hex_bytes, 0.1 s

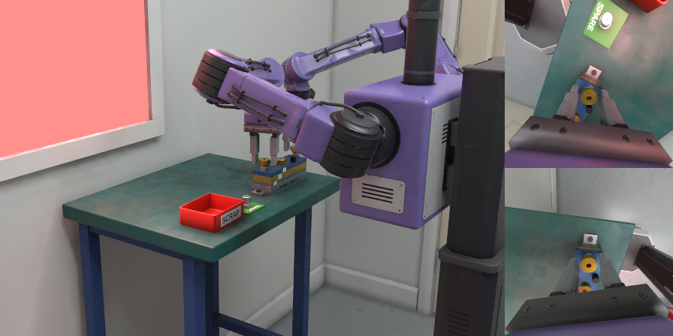R 120 448 1708, 0 100 0, 96 0 -28, 39. L 33 448 1578, 0 100 0, -96 0 29, 38. Base. Camera 538, 0 29 96, 100 -1 0

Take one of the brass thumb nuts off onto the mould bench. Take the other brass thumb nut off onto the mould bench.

8008008007FF801ADB96F8008008007F9808ADE978800800800
